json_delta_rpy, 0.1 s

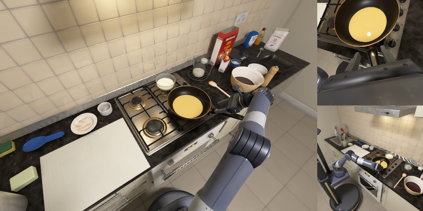R 435 -455 138, 55 38 -75, 56 -83 -1, 62. Base. Camera 143 89 792, 56 -29 -78, -47 -88 -1

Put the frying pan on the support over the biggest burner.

{"arm": {"position": {"x": 4.0, "y": 2.1, "z": -9.8}}}
